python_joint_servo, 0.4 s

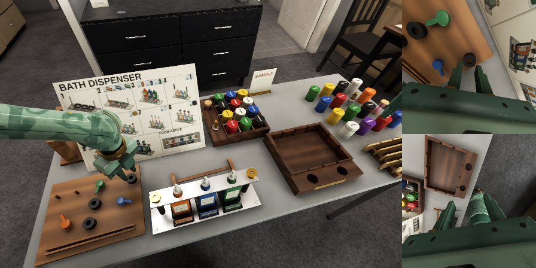R joints 132 78 -114 109 -121 118 -145, 416 -423 310, 1 1 -100, -71 -71 -1, 59. L joints 97 45 -122 109 97 -71 147, 427 227 62, -1 0 -100, 86 -50 -1, 26. Torso joints 312. Base. Head 0 51. Camera 152 0 593, 63 0 -78, 0 -100 0
right.servo_j([2.297, 1.369, -1.984, 1.905, -2.108, 2.063, -2.528])
right.gripper.move(0.059)
left.servo_j([1.689, 0.777, -2.121, 1.899, 1.699, -1.234, 2.568])
left.gripper.move(0.026)
torso.move(0.312)
base.move(0.000, 0.000, 0.000)
head.move(-0.001, 0.889)

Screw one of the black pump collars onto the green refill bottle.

left.servo_j([1.674, 0.782, -2.122, 1.895, 1.674, -1.218, 2.579])
